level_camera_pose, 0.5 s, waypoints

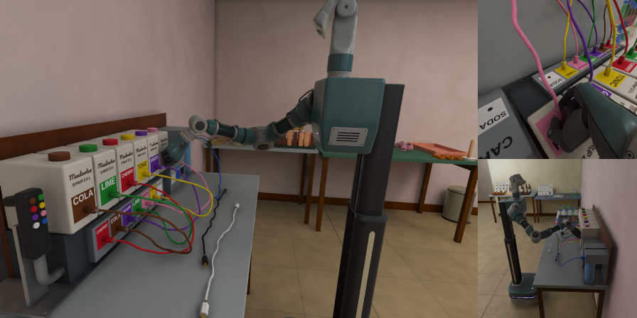R -315 289 1111, -75 53 40, -8 53 -85, 4, tips 20 33 106, 19 59 107, 6 45 62, -10 43 56, -22 42 51. Base. Camera 1290, 1 23 97, 100 -3 0
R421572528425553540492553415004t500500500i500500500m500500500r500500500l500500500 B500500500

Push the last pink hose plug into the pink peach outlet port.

R426570526426553540491552415009t500497501i499503500l501499500
